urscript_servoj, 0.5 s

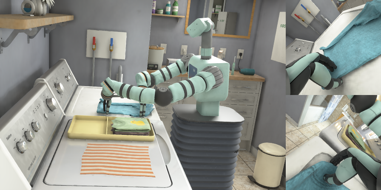R joints 67 11 -54 92 87 -88 23, 391 145 -4, -1 -5 -100, 11 99 -5, 33, tips 13 17 104, 18 62 105, 4 63 105. L joints 68 40 -50 65 123 -79 -31, 588 119 -6, 1 -6 -100, -17 98 -6, 28, tips 13 -20 104, 18 -60 105, 4 -61 105. Torso joints 270. Base. Camera 578 1731 529, -11 -96 -26, -99 9 8
servoj([1.1720, 0.1960, -0.9492, 1.6091, 1.5223, -1.5326, 0.4060]) # right
rq_move(150) # right
set_thumb([0.013, 0.017, 0.104]) # right
set_index([0.018, 0.062, 0.105]) # right
set_middle([0.004, 0.063, 0.105]) # right
servoj([1.1853, 0.7002, -0.8653, 1.1261, 2.1468, -1.3801, -0.5438]) # left
rq_move(166) # left
set_thumb([0.013, -0.020, 0.104]) # left
set_index([0.018, -0.060, 0.105]) # left
set_middle([0.004, -0.061, 0.105]) # left
set_torso([0.270])
set_base([0.000, 0.000, 0.0000])

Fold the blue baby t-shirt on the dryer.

servoj([1.1648, 0.2101, -0.9485, 1.6251, 1.5255, -1.5345, 0.4064]) # right
rq_move(202) # right
set_thumb([0.013, 0.025, 0.104]) # right
set_index([0.018, 0.053, 0.105]) # right
set_middle([0.004, 0.054, 0.105]) # right
servoj([1.1955, 0.6847, -0.8742, 1.1182, 2.1371, -1.3792, -0.5304]) # left
rq_move(249) # left
set_thumb([0.014, -0.037, 0.100]) # left
set_index([0.018, -0.048, 0.102]) # left
set_middle([0.004, -0.054, 0.103]) # left
set_base([0.000, 0.000, -0.0001])
